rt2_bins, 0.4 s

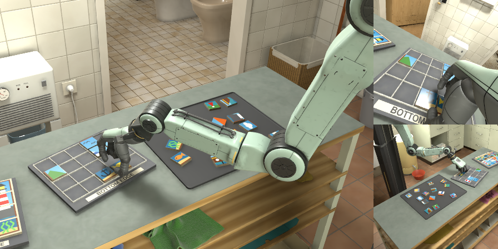R 661 105 41, 8 21 -97, 94 -33 1, 31, tips 22 22 129, 22 90 131, 8 54 83, -13 51 74. Base. Camera -22 860 891, 41 -71 -57, -85 -52 4

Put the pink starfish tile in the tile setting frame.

0 97 70 134 121 131 70 188 128 128 128 128 128 128 128 127 131 128 127 131 128 128 128
